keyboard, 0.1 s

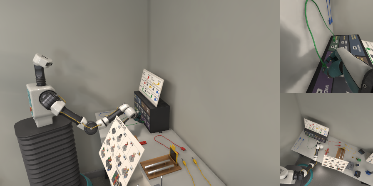R -3 771 1418, 64 73 23, -33 -2 94, 3, tips 15 34 124, 17 58 125, 7 45 62, -10 43 56, -22 42 51. Base. Camera 824, -1 33 94, 100 2 0

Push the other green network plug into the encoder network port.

> d1 f1 x3 thumb 0 3 -1 index 0 -2 -1
